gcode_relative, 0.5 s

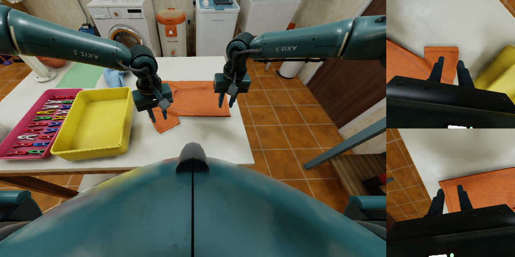R 498 -126 955, 0 1 -100, -2 100 1, 30. L 433 122 953, -1 0 -100, -37 93 0, 30. Base. Head 0 55. Camera 101 0 1356, 57 0 -82, 0 -100 0

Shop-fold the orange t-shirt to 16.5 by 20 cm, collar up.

T1 G91 G1 X-1.2 Y-3.3 Z-29.7
T2 G91 G1 X-0.1 Y-9.2 Z-31.7 A-0.3 B0.1 C10.6 S29.9
